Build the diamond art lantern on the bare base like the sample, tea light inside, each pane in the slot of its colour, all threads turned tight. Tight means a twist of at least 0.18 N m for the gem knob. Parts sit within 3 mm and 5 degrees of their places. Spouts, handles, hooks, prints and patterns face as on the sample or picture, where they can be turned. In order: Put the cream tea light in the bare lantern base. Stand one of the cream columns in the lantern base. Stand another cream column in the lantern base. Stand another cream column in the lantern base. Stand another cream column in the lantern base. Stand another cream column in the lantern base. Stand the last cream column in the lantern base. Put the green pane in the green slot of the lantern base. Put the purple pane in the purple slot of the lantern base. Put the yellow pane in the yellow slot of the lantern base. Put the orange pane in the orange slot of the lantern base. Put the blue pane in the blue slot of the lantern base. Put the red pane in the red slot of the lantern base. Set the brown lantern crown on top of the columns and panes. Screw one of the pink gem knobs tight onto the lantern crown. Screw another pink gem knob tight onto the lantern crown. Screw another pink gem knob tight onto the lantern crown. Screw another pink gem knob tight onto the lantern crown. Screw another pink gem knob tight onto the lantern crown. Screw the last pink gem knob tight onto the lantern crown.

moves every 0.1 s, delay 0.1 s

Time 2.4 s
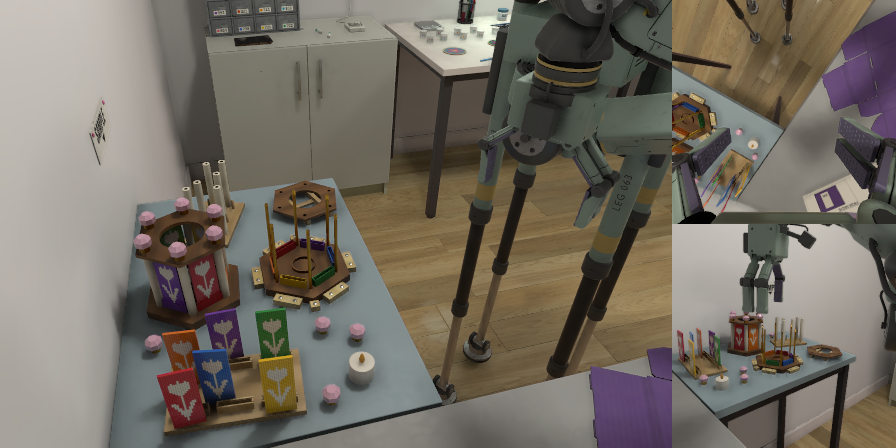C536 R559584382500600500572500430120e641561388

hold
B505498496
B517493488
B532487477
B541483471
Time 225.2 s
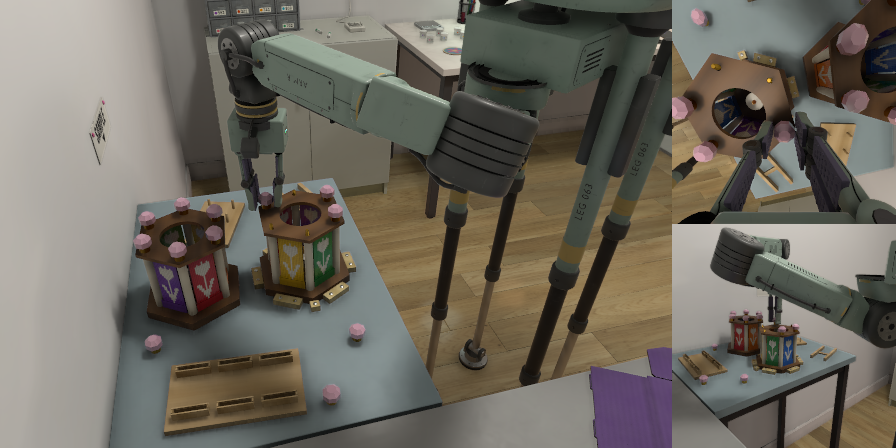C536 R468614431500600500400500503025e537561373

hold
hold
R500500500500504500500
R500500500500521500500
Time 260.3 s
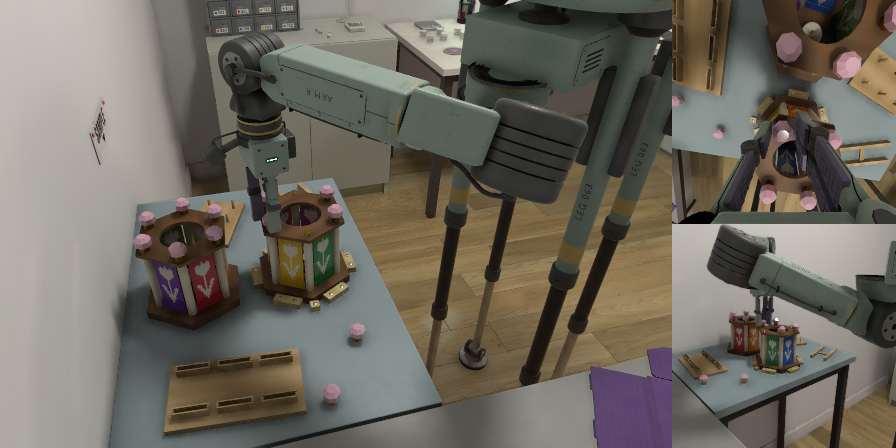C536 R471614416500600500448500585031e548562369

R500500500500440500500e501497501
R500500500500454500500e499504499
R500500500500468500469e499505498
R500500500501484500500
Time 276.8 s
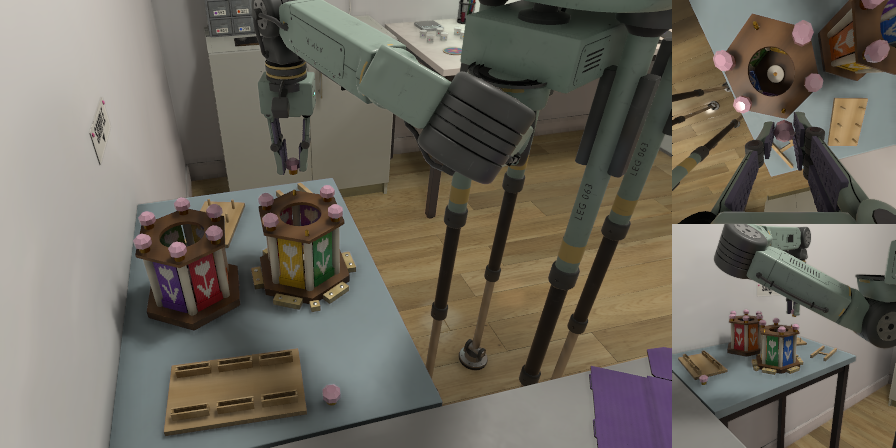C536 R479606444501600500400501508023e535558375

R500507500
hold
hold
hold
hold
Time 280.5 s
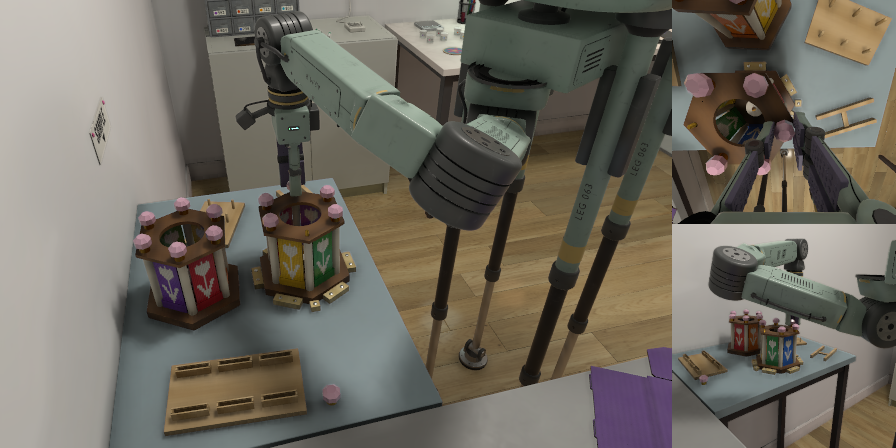C536 R479614442500600500490500599023e533570371

R500500500500562500500e499501500
R500500500500563500500e500500500
R500500501500562500500e498503500
R500500501500562500500e499499501
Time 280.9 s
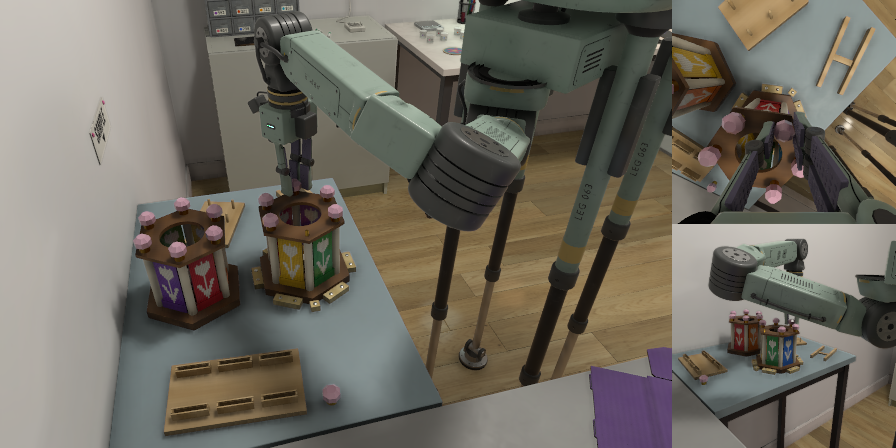C536 R479614442500600500571500571023e533570371

R500500500500562500500e500500500
R500500500500562500500e500500500
R500500501500562500500e500499500
R500500501500562500500e500499500
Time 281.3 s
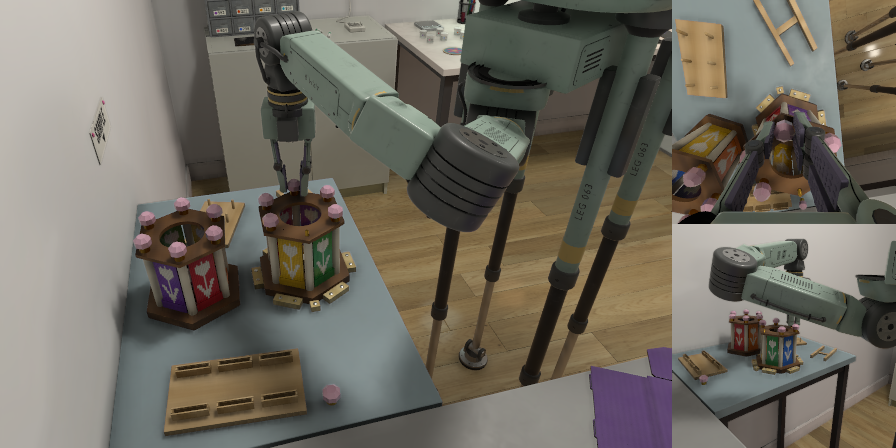C536 R479614442500600500600500490023e533570371

R500500501500563500500e501496501
R500500501500562500500e501498500
R500500500500562500500e500501500
R500500500500564500500e501499500
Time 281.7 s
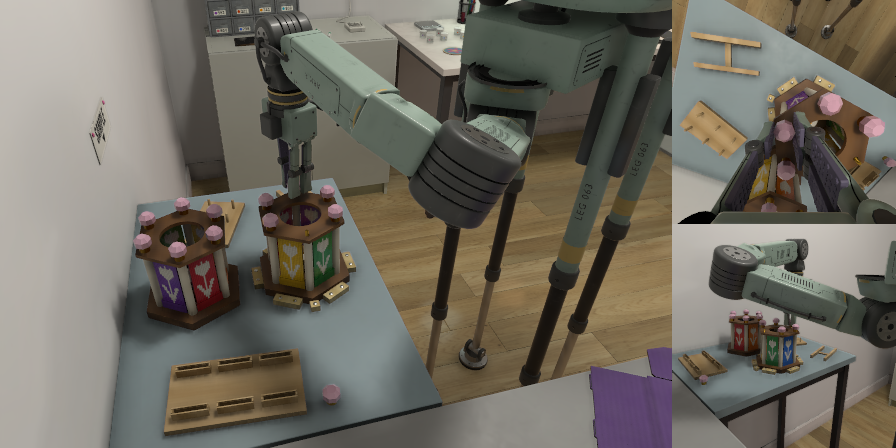C536 R479614442500600500555500417023e533569372

R500500500500562500500e499502500
R500500501500553500500e499500500
R500500500500543500510e500498501
R500500500500525500507
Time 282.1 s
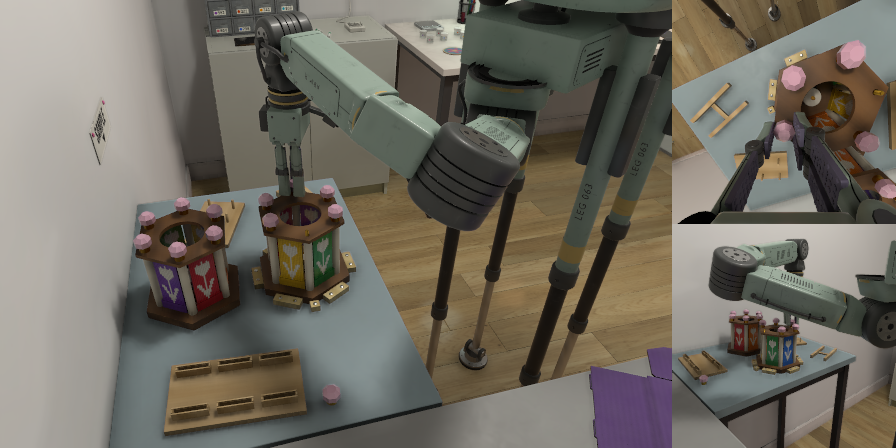C536 R479614442500600500477500403024e533570371

R500500500500509500500
hold
R500500500500497500500
R500500500500479500500
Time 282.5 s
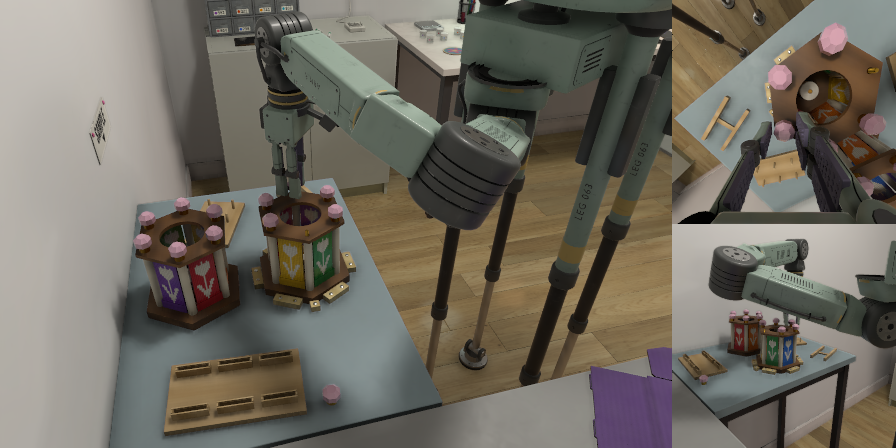C536 R479614442500600500464500407031e533570371

R500500500500459500500
R500500500500445500500e513472505
R500500500500440500500e508482504
R500500500500437500500e505489502
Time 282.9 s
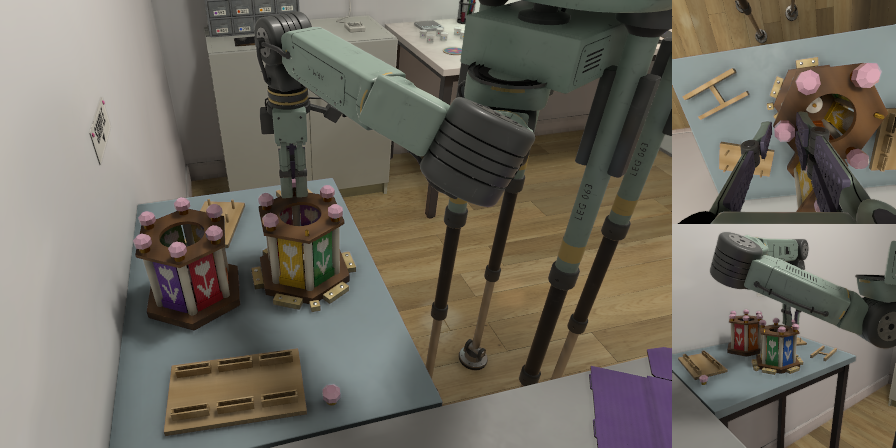C536 R479614442500600499521499402031e536563373

R499500500500437500500e500499500
R500500500500437500500e499503499
R500500500500438501500e502499500
R500500499500438501500e502499500
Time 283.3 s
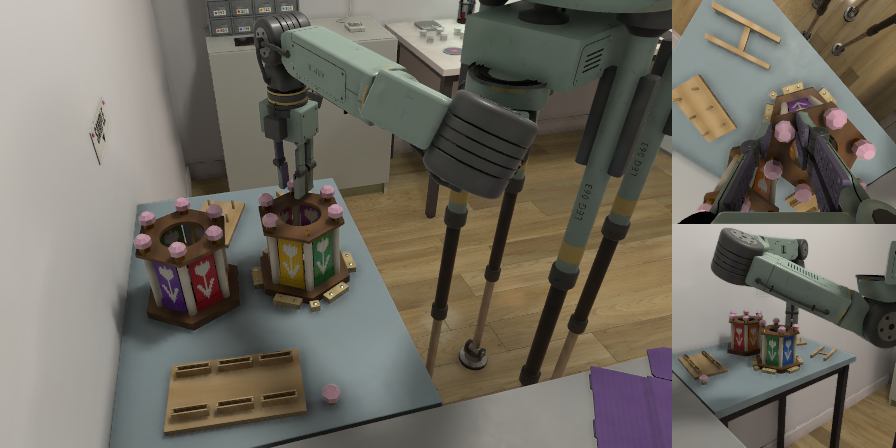C536 R479614442500600500590500456031e536561373

R500500499500437500500e500502499
R500500500501437500500e500502499
R500500500500439500500e499502499
R500500500500437500500e499501500
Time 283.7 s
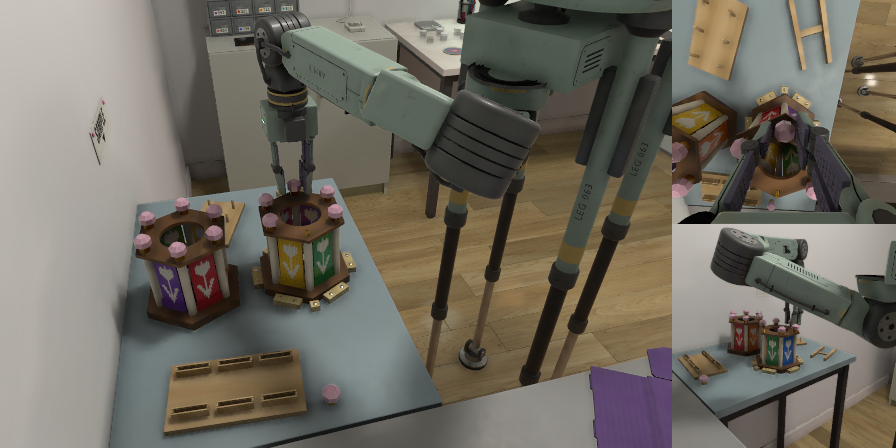C536 R479614442500600500591500542031e537561373

R500500500500438500500e501499500
R500500500500437500500e500501500
R501500500500437500500e501499500
R500500500500437500500e501499500
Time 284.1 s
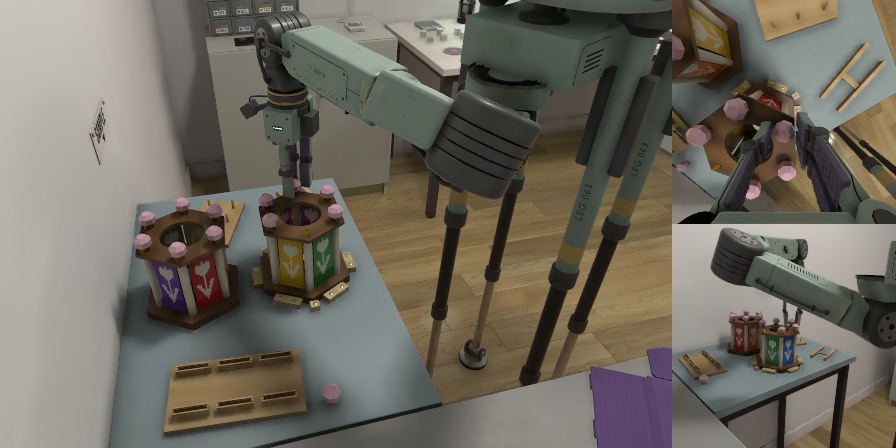C536 R479614442500600500525500597031e537561373

R500500500500438500500e499502499
R500500500500438500500e500499500
R500500500500439500500e501499500
R501500500500442500500e499502500
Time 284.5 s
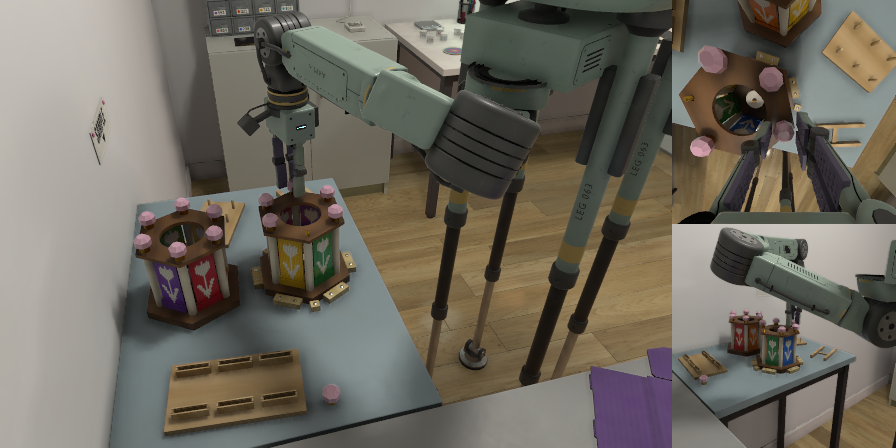C536 R479614442500600500441500581031e537561373

R500500501500448500469e499503499
R500500500500467500500
hold
R500500500500498500500
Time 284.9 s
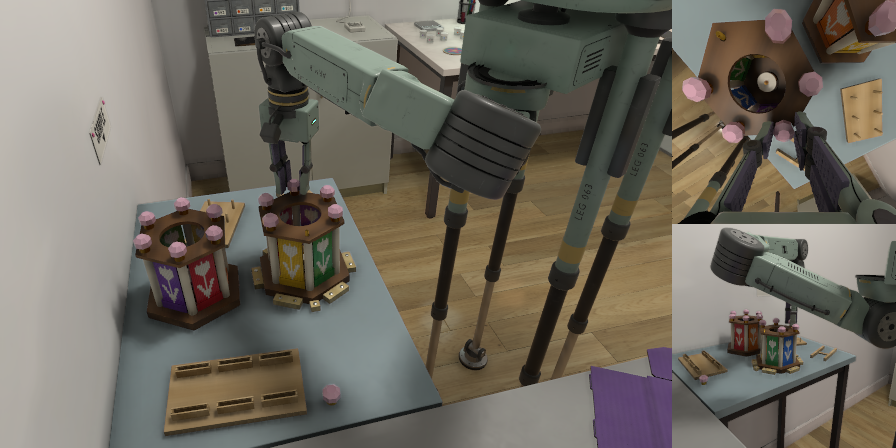C536 R479614442500600500406500533025e537561373

hold
hold
hold
hold
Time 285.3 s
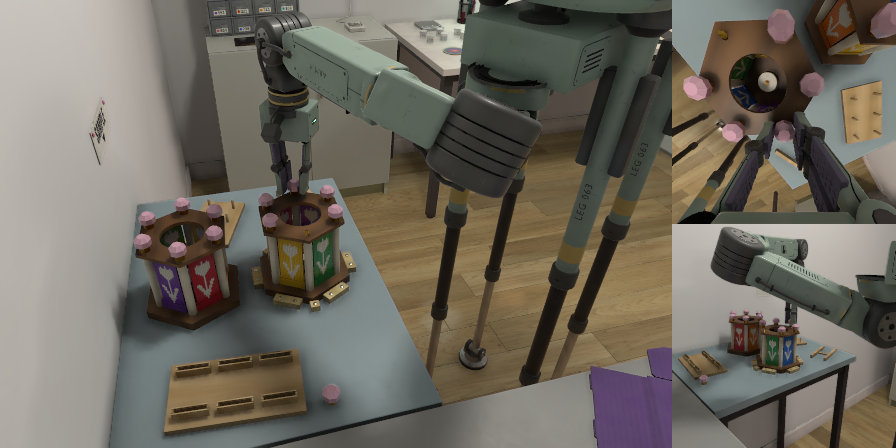C536 R479614442500600500405500532024e537561373

R500500500500503500500
R500500500500521500500
R500500500500541500500e490521496
R500500500500554500500
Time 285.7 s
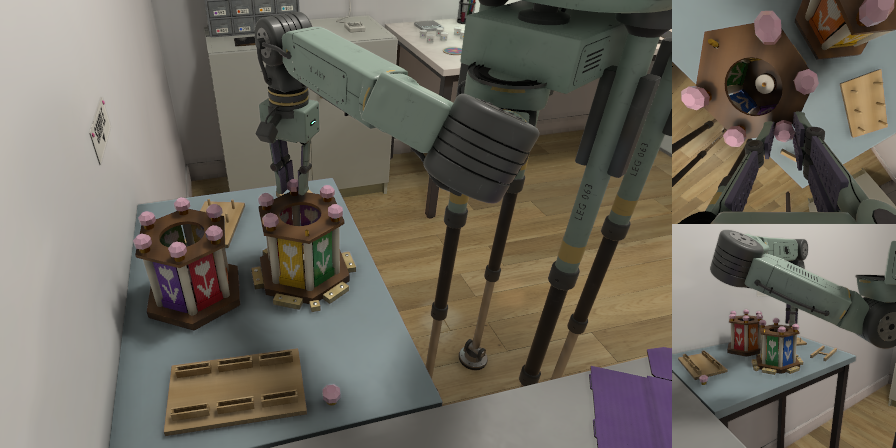C536 R479614442500600500414500550023e537562373

R500500500500559500500e492518497
R500500500500561500500e494512499
R499500500500562500500e499501500
R499500500500564500500e499501500
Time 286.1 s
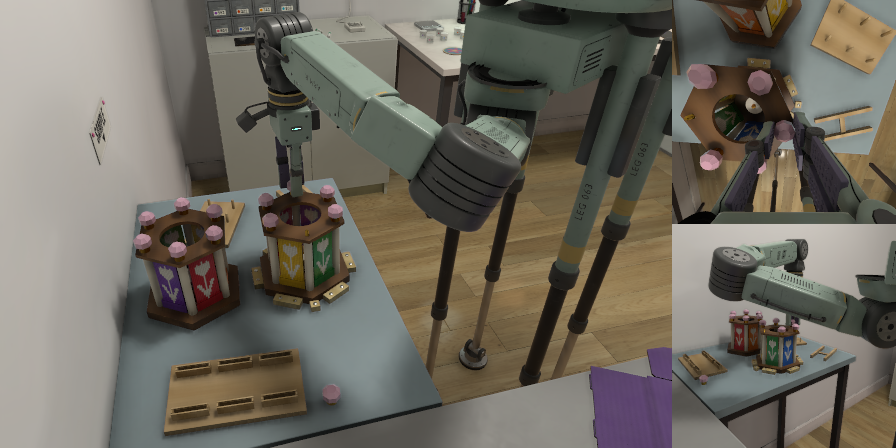C536 R479614442500600500479500598023e533570371

R499500500500563500500e501498500
R499500500500562500500e500499500
R500500500500563500500e500500500
R500500501500564500500e500499500
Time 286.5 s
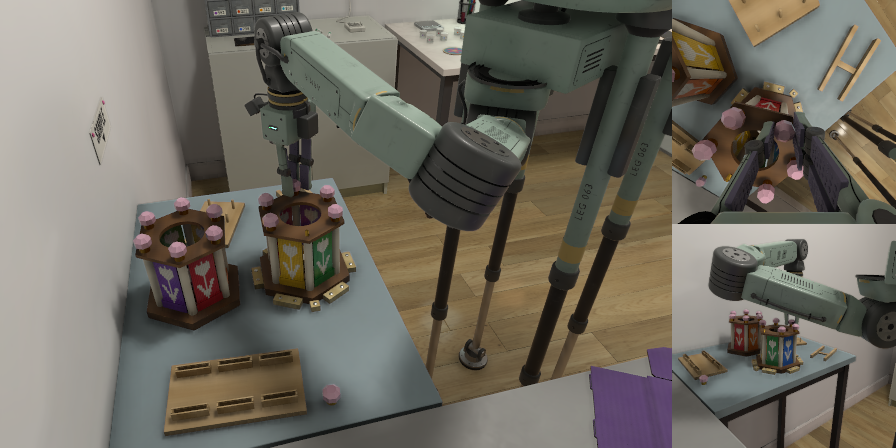C536 R479614442500600500563500578023e533570371

R500500501500563500500e498503500
R500500501500562500500e500499500
R500500501500563500500e500500500
R500500501500562500500e500499500
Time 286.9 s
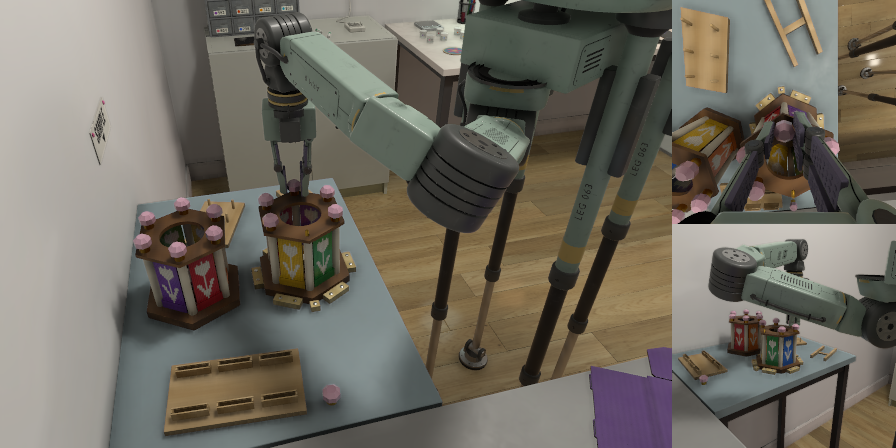C536 R479614442500600500600500500023e533571371

R500500501500564500500e500499500
R500500501500563500500e499501500
R500500501500562500500e501499500
R500500501500563500500e499502500
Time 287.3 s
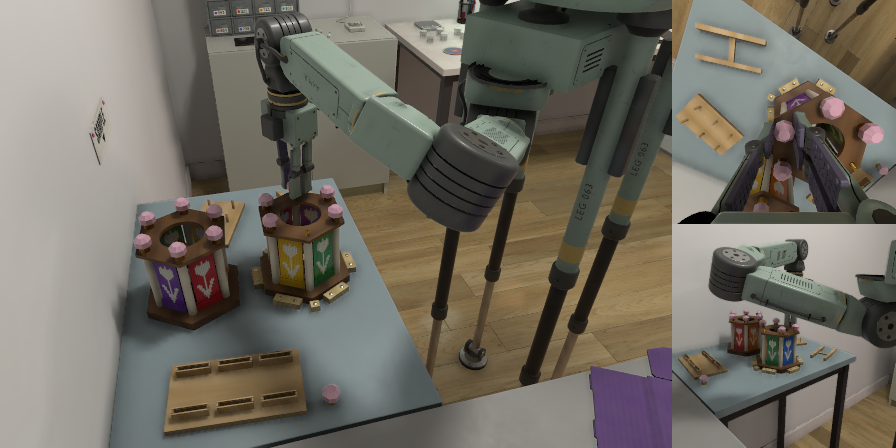C536 R479614442500600500563500422023e533570371

R500500501500563500500e500499500
R500500501500559500500e499501500
R500500500500551500500e502496500
R500500500500532500500
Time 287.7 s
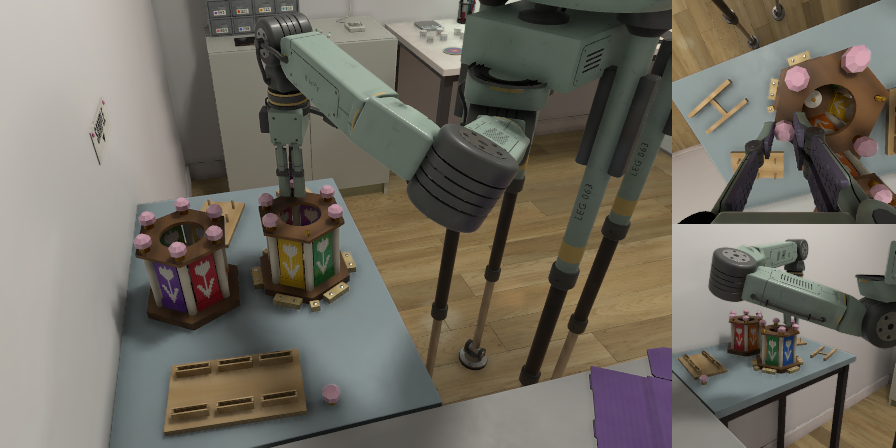C536 R479614442500600500482500402023e532571371

R500500500500513500500
hold
hold
R500500501500500500510
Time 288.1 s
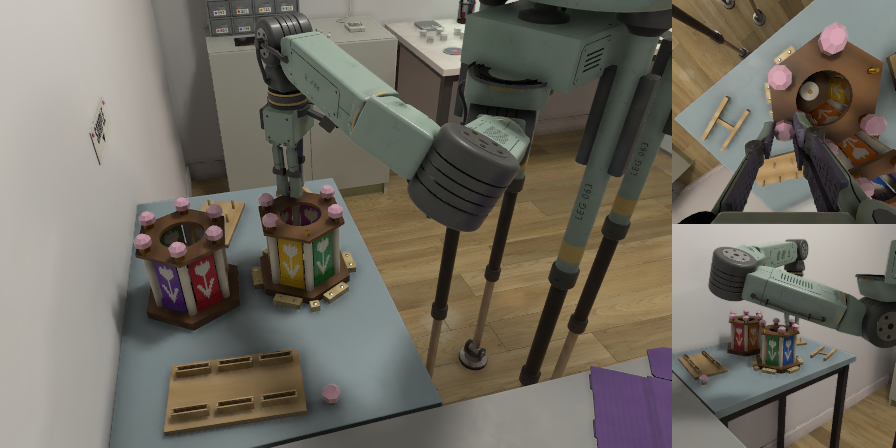C536 R479614442500600500463500407023e533570371

R500499501500496500507
R500499501500479500500
R500500500500459500500e510479503
R500500499500446500500
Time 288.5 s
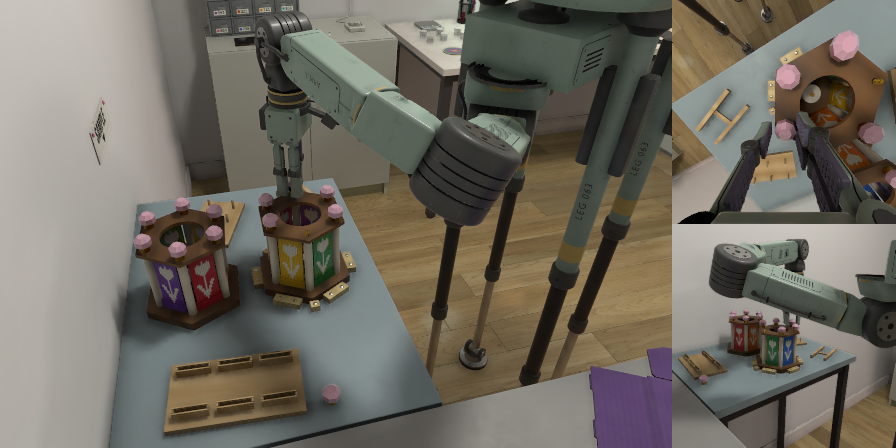C536 R479614442500600500482500402031e533569372

R500500499500441500500e508484503
R500500500501437500500e506490502
R500501500501437500500e502499500
R500500500500437500500e499503499
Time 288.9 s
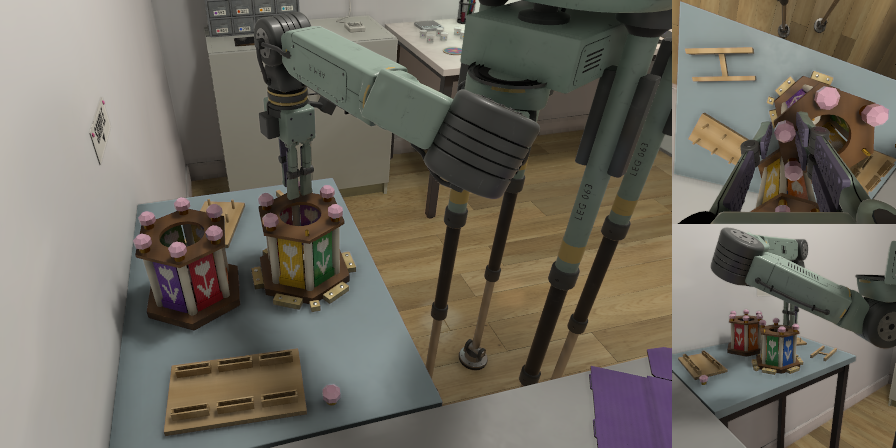C536 R479614442500600500562500421031e537561373

R500499500500437500500e500500500
R500500500500437500500e500500500
R500500499500438500500e499503499
R500500500500439500500e501499500
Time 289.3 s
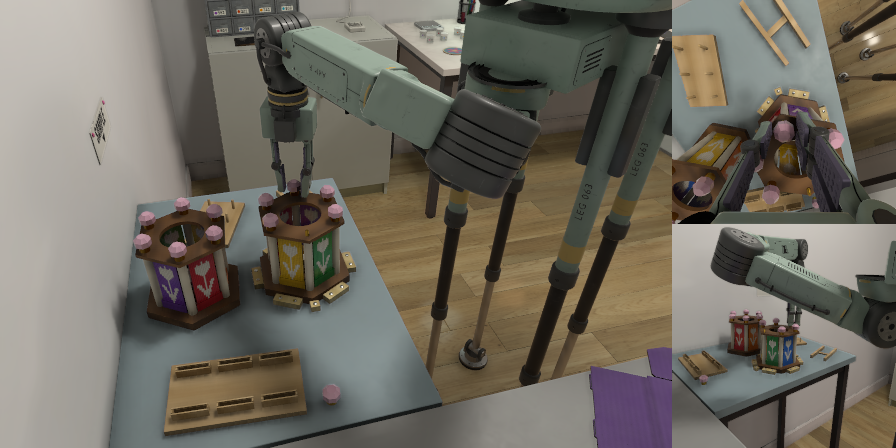C536 R479614442500600500600500498031e537561373

R500500500500437500500e501499500
R500500500500437500500e500501500
R500500500500438500500e500500500
R500500500500438500500e500500500
